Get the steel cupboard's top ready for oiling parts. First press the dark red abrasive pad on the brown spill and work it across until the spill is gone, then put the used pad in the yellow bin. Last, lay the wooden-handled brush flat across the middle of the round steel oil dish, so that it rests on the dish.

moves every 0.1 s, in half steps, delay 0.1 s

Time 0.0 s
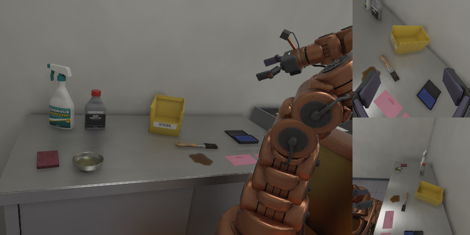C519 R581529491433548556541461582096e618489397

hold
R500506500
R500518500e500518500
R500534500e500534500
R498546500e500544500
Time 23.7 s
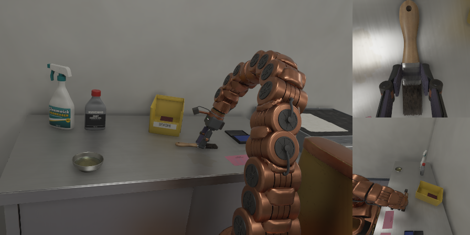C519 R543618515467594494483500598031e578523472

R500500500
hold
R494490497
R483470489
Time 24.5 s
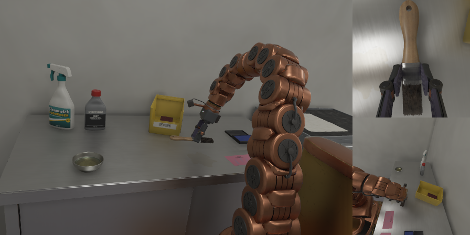C519 R534608508468595495485500599031e573517466

R419454449498506502500
R417466445498506502500
R415474441498506502500
R412480439500508500500
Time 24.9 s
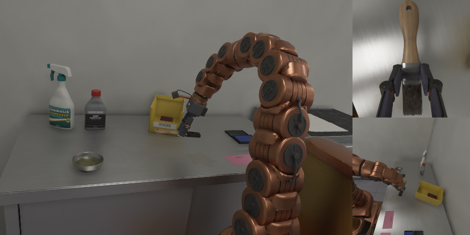C519 R517599496468595497491500600031e562510454

R410488440498508500500
R410492440498508502500
R412496439500510502500
R410496440500508502500
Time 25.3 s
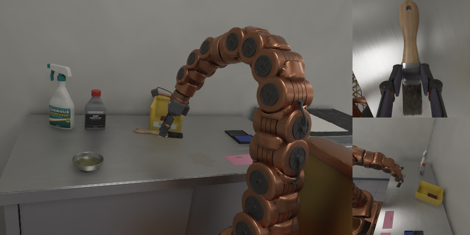C519 R498596483468595499497500600031e549507442

R410498440500508502500
R410500440498508502500
R410502438498508502500
R410504440500506502500
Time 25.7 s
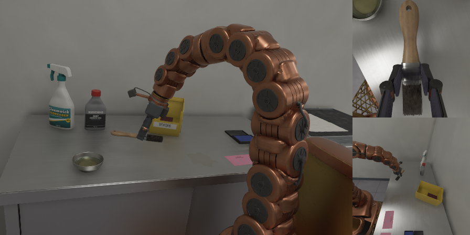C519 R480596470468595501504500600031e535507431

R410502440500506502500
R410500440500508502500
R412500439500508502500
R415502441498506502500
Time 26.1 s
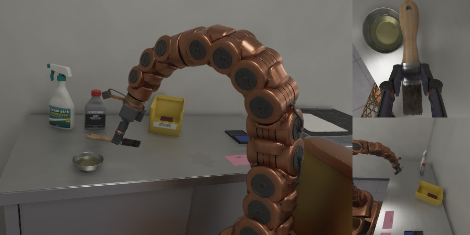C519 R461597457468595504509499600031e521509420

R427504448498506502500
R444504461
R466500477
R485500491
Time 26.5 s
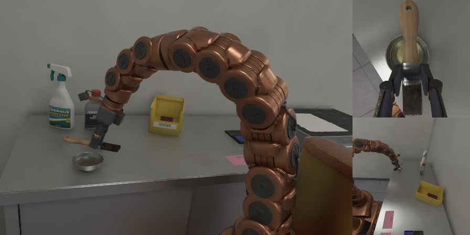C519 R447597447468595505513499599031e511513411

hold
R500500500
hold
R500512498500502500500
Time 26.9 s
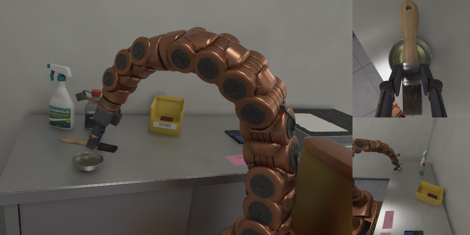C519 R446598446467594504512500599031e510513411

R502532496
R502544496
R500538496
R498528498
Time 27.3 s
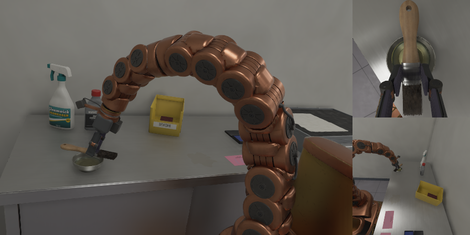C519 R446604446467594504513500599031e509516411

R502524498
R502516500
R500508500
hold
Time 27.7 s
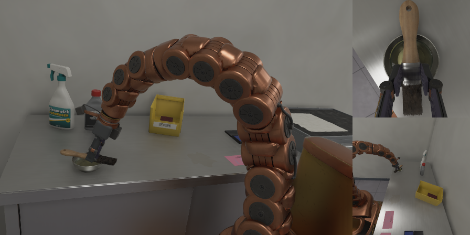C519 R446609446467594504513500599031e507518412

R500500500
hold
R500500500500500500531
hold
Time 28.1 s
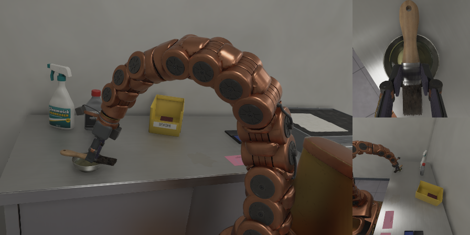C519 R446609446467594504513500599031e507518412

hold
hold
hold
hold
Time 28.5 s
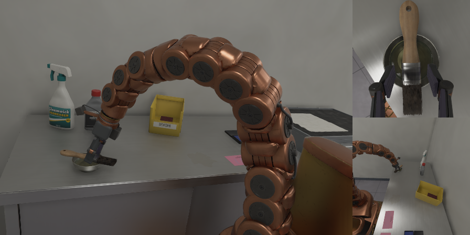C519 R446609446467594504513500599057e507518412

hold
hold
R500488500
R500468500
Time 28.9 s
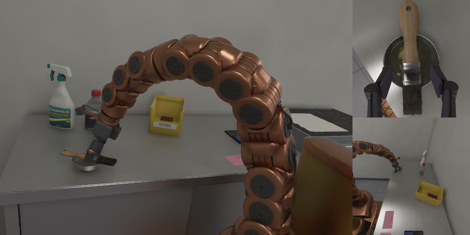C519 R446609446467594504513500599062e507518412

R500446500
R500428500
R498416502
R498414500
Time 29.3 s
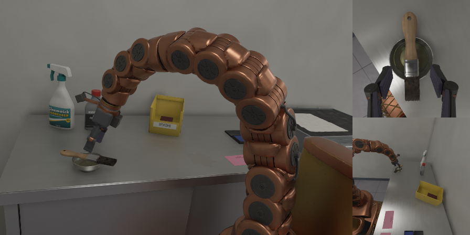C519 R446596446467594505513500599062e510514410

R498426502
R498444500
R500468500
R498486500
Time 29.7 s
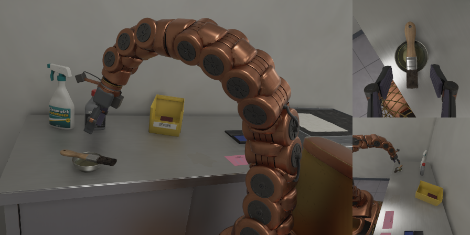C519 R446582445467594505514500599062e513508409

R498496502
hold
hold
hold
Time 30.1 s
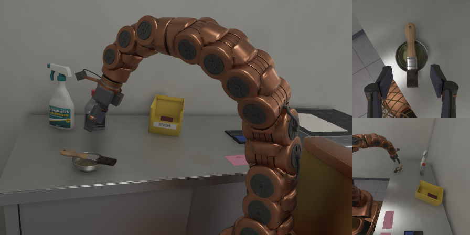C519 R446581446467594504513500599062e514508409

hold
hold
hold
hold
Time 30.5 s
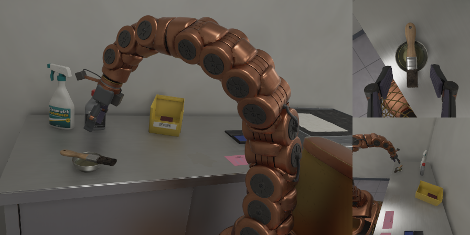C519 R446581446467594504513500599062e514508409

hold
hold
hold
hold
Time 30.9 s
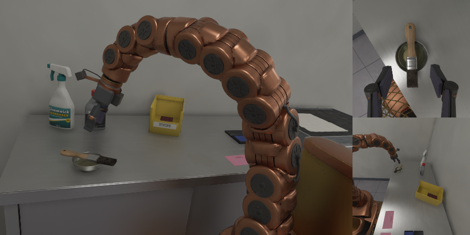C519 R446581446467594504513500599062e514508409

hold
hold
hold
hold
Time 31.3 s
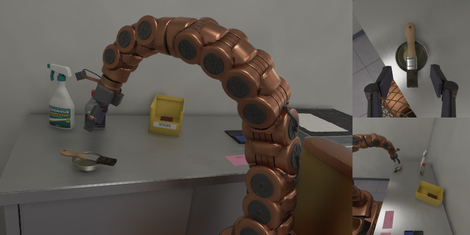C519 R446581446467594504513500599062e514508409

done
